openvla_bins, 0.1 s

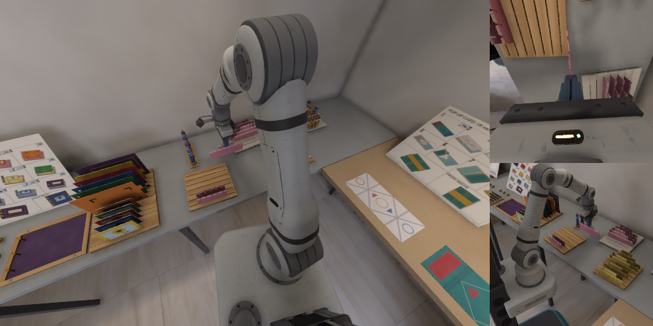R -87 -90 751, 2 60 80, -40 -73 56, 1. Camera 1482, 0 -61 -79

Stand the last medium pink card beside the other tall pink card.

139 116 138 128 127 126 1
